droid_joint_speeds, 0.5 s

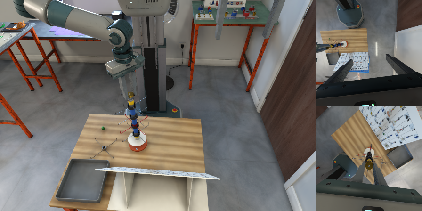R joints 91 20 -103 96 -90 77 -145, 604 -47 354, 0 0 -100, 65 -76 0, 28. L joints 119 41 -107 80 -69 96 -143, 667 319 633, 0 0 -100, 0 100 0, 128. Torso joints 889. Base. Camera 1226 86 898, -71 -2 -70, 0 100 -3

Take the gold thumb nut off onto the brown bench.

[0.11, 0.09, 0.06, 0.16, 0.08, 0.09, 0.08, 1.00, -0.16, 0.05, -0.04, 0.23, 0.26, -0.03, 0.61, 0.29, 0.000, 0.000, 0.000, 0.000]
